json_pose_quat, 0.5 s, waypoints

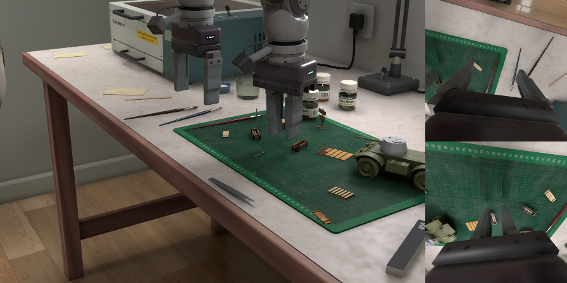R 597 -71 45, 5 1 -100, -24 97 0, 24. L 533 106 79, 0 0 -100, 0 100 0, 94. Camera 3 -748 374, 52 77 -37, 83 -55 0
{"right": {"position": [0.597, -0.071, 0.045], "rotation": [0.023, -0.120, 0.992, 0.001], "gripper": 0.024}, "left": {"position": [0.533, 0.106, 0.079], "rotation": [0.002, 0.000, -1.000, 0.000], "gripper": 0.094}}

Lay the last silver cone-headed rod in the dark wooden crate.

{"right": {"position": [0.554, -0.063, 0.043], "rotation": [-0.001, -0.064, 0.998, -0.004]}, "left": {"position": [0.533, 0.106, 0.080], "rotation": [0.001, 0.000, -1.000, 0.000]}}
